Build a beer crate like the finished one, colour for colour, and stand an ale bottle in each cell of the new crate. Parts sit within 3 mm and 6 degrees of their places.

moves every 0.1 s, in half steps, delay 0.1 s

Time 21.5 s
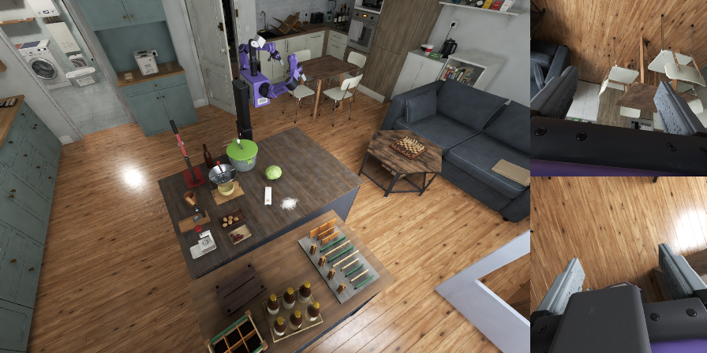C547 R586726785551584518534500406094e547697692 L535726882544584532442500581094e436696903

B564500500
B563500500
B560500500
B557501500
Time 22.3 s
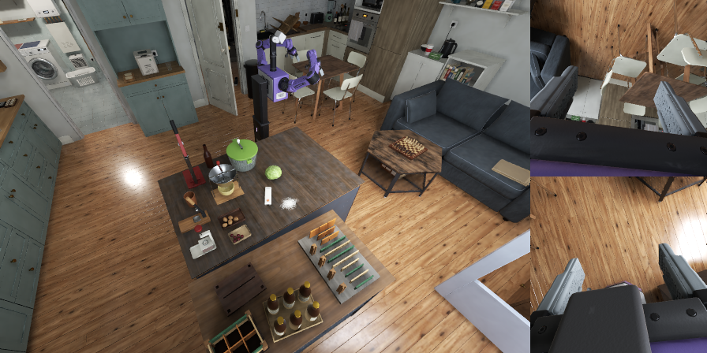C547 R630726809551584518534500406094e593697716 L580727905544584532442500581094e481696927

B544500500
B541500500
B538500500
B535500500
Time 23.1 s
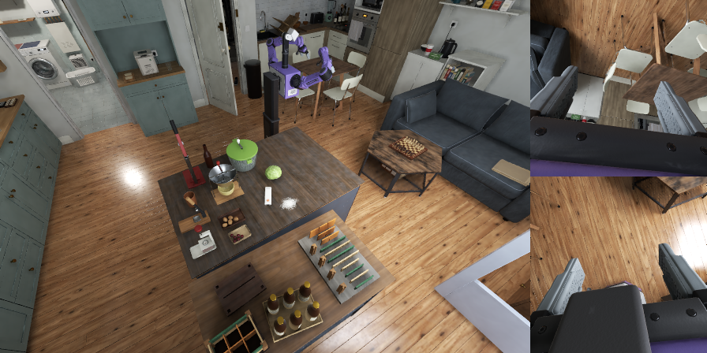C547 R658727824551584518534500406094e622697731 L608727920544584532442500581094e510696942

B518500500
B514500501
B511500501
B507500501
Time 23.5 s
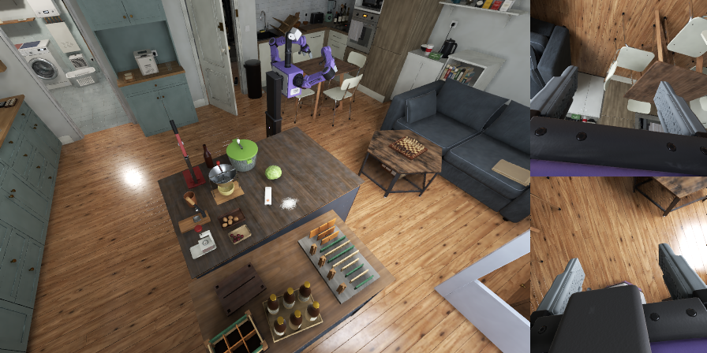C547 R665727827551584518533500406094e629697735 L615727923544584532442500581094e518696946

B504500501
B503500499
B508500493
B516500483
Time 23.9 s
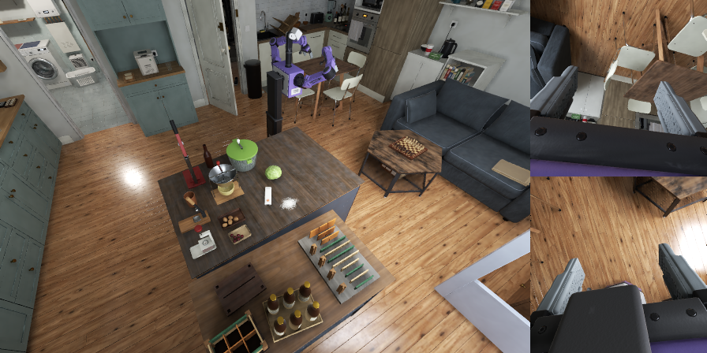C547 R666726827551584518533500406094e631697736 L616726924544584532442500581094e520696947

B524500473
L512504503 B532499464
R510504499 L512504500 B540499456
B546498449
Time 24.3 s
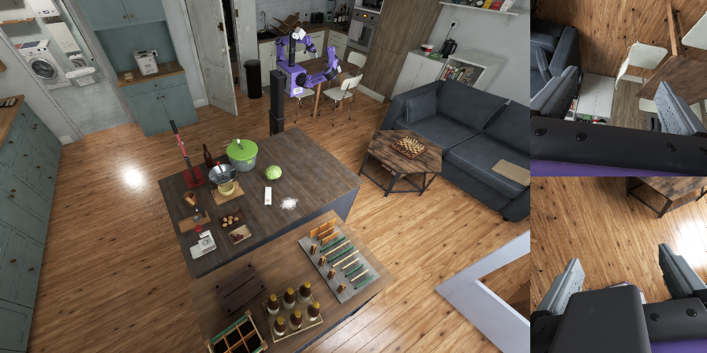C547 R676726822553584514525500403094e633697734 L634726922547584528449500586094e537696952

B552498443
B558497437
L504500498 B563496432
B566495427
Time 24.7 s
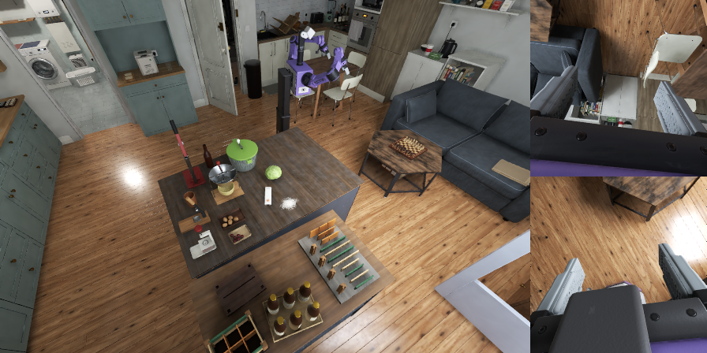C547 R695726807554584505509500400094e637697728 L671726913551584519464500593094e578696959

B569495426
R502502494 B571495425
B573494423
B573494422
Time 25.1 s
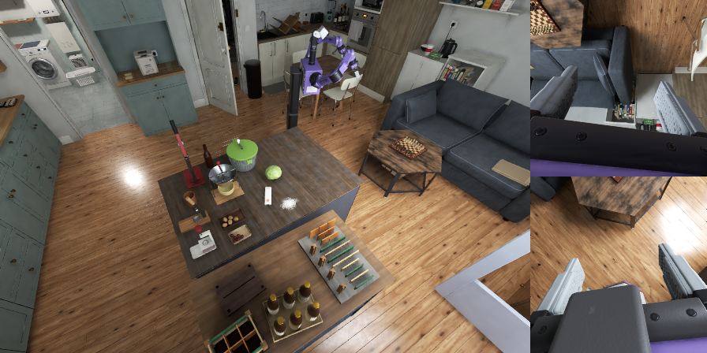C547 R716726784554584493486500401094e641697720 L716727893554584507486500599094e634696958

B572494425
B570495428
B567495430
B564495433
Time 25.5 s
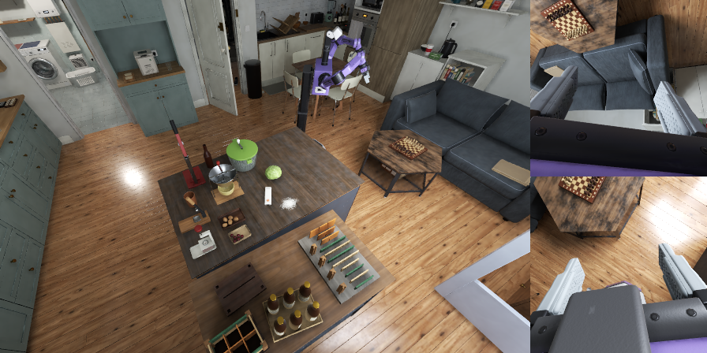C547 R731727756551584481464500407094e644698711 L756727862554584495508500600094e691696944

R496498500 B560496437
B555496444
B549497450
R496498502 L496498502 B542497457
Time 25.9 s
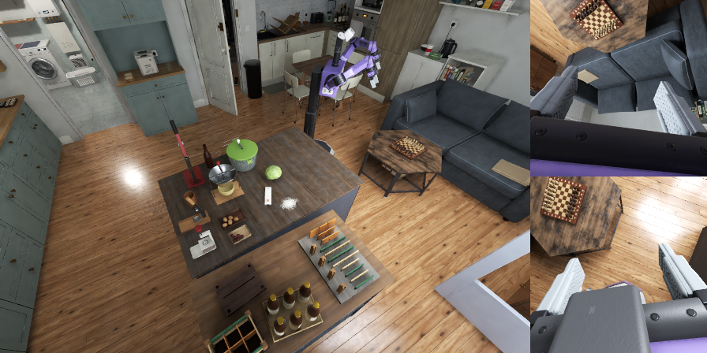C547 R738727731546584471447500415094e644698702 L783727830552584485527500596094e736696923

B535498465
B527498472
L494496506 B520499481
R497498505 B512499489
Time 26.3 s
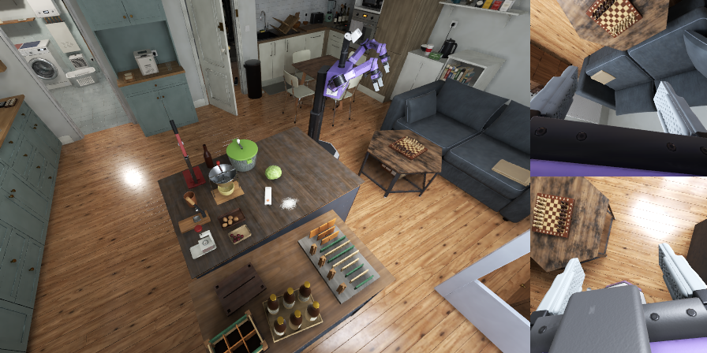C547 R741727716543584467439500421094e644697698 L795727811550584480537500593094e760696906

L496498507
hold
hold
hold
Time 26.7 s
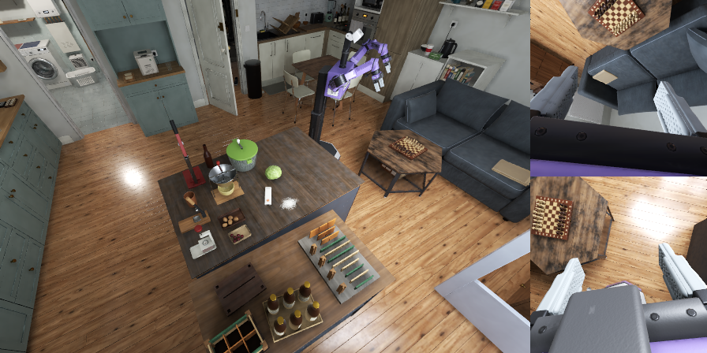C547 R742727716543584467438500421094e645697696 L796726810550584479537500593094e764696903

hold
hold
R503500499
hold
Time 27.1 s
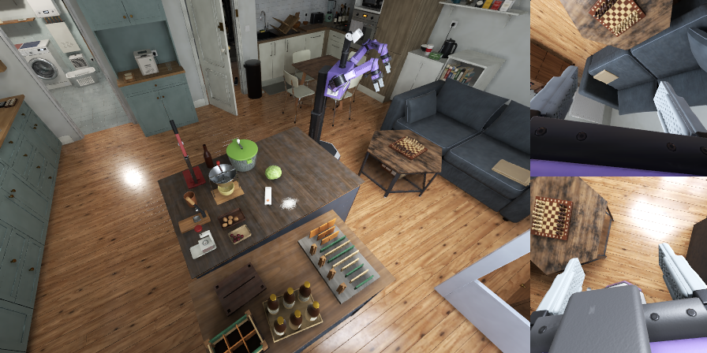C547 R741727715543584466438500422094e644697697 L796726809550584479538500593094e764696903

hold
hold
hold
R496502500504502505500 B500500500
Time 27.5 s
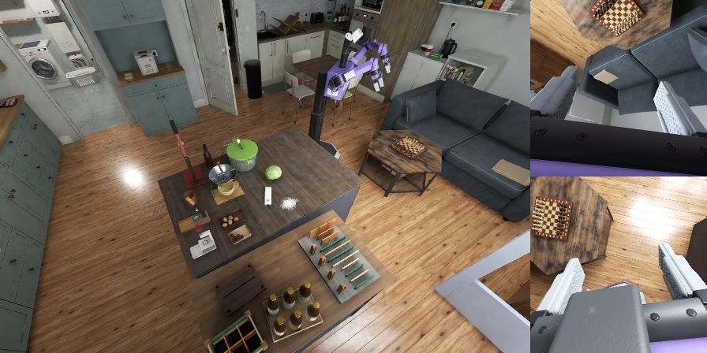C547 R741726716543584466438500422094e644697697 L796726809550584479538500593094e764696903

R487502501510504511500
R479502503517508518500
R471502505522510521500
R469502504524512522500
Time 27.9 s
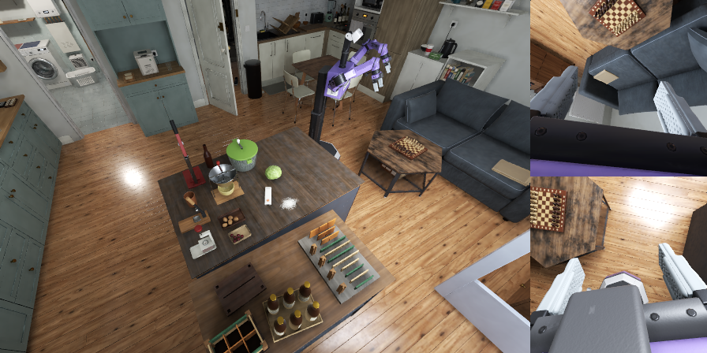C547 R738727716535589471435501424094e645696697 L796726809550584479538500593094e764696903

R467504503524514525500
R469504504524514525500e511494502
R468502506523512527500e514502497
R468502506524512525500e511502498
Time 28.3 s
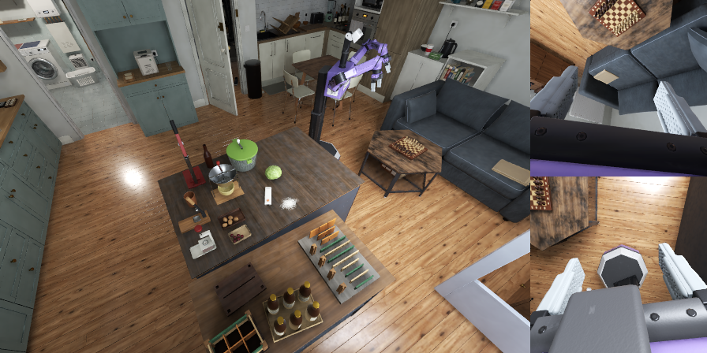C547 R732727717518597484429502430094e645694699 L796726809550584479538500593094e764696903

R469500504524512525500e508494503
R475500503520510520500
R481500504515508517500
R489500502
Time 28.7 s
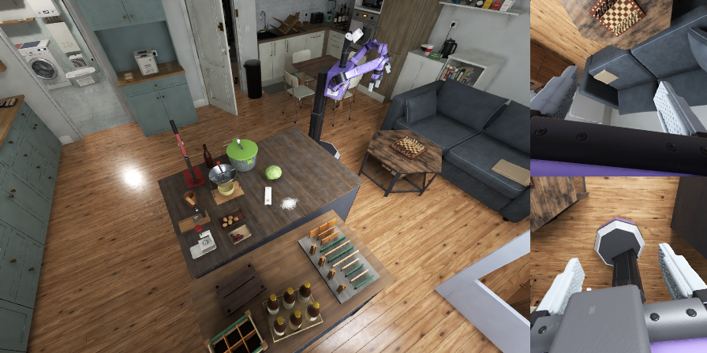C547 R727728717503600498424501435094e646694698 L796726809550584479538500593094e764696903

hold
hold
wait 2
L497502498502502501500
L493508493507504507500
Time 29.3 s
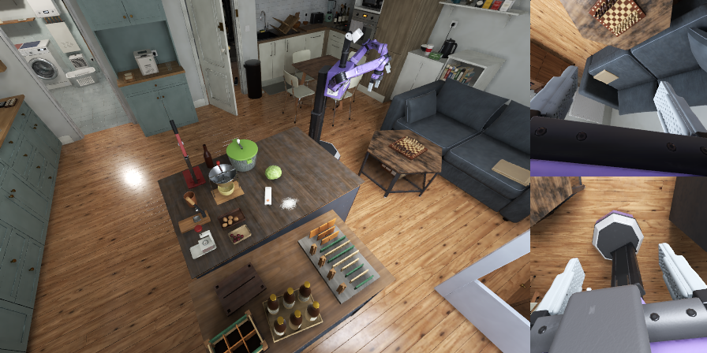C547 R726728717500600500423500436094e647693699 L796726809550584479538500593094e764696903

L484514485515506514500e494470472
L475522480519508522500e489454458
L466524471525510528500e481440443
R498500499 L459524467527512532500e477434428
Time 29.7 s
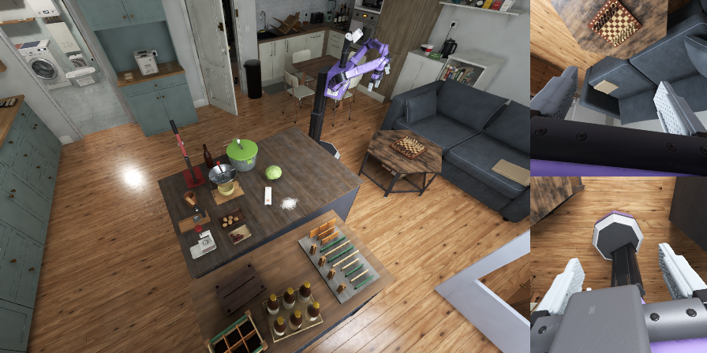C547 R726728718500600500423500436094e647693699 L793729807543589484541496591094e764692898

L455520462528510534500e468428416
L456512458524508537500e457430407
L457504452518504535500e447432400
L460498447514502530500e440442400
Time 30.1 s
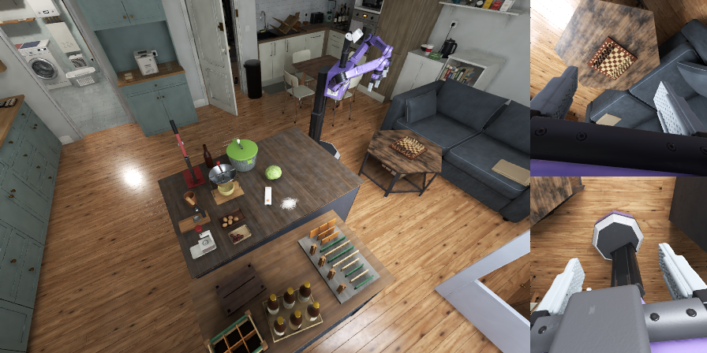C547 R726728718500600500423500436094e647693699 L785733800522598499549490587094e758678883

L465490440507500526500e434450402
L471484437502500520500e434462406
L477480436496498514500e436474417
L483480442493498507500e444484431
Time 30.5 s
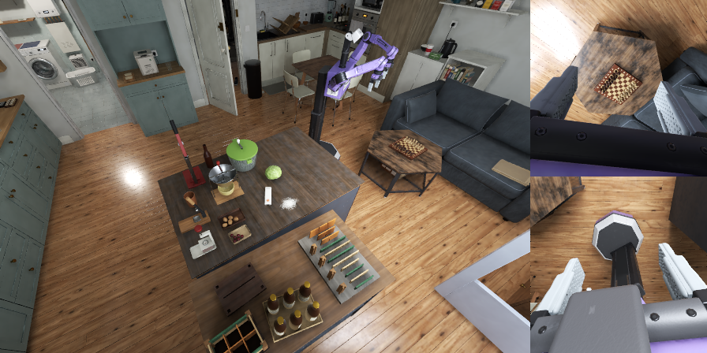C547 R726728717500600500423500436094e647693699 L779731789504600505551494586094e746669864

L488482452492500505500e453490447
L492486464493500503500e467494462
L497492479494500501500e481496478
hold
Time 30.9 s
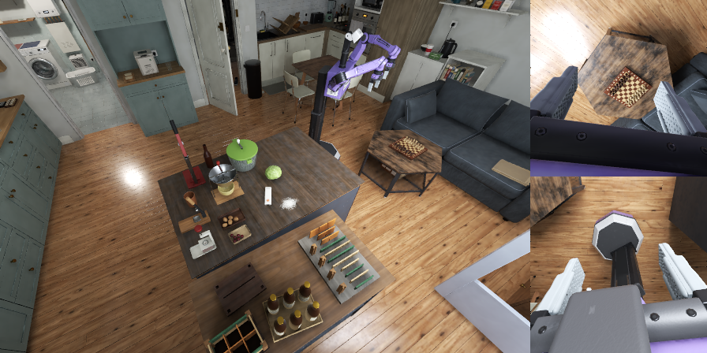C547 R726728717500600500423500436094e647693699 L776728779500600501551499586094e737666853

hold
L499500502
hold
hold
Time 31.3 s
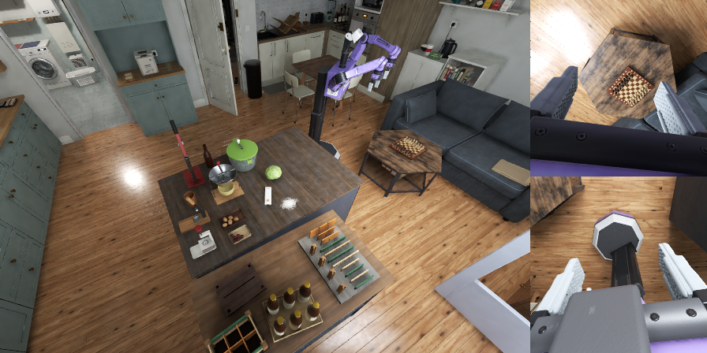C547 R726728718500600500423500436094e647693699 L776728778500600500550500586094e736666852

B500500499
B500500492
B500500481
R498500499 B500500469
L498500496 B500500458
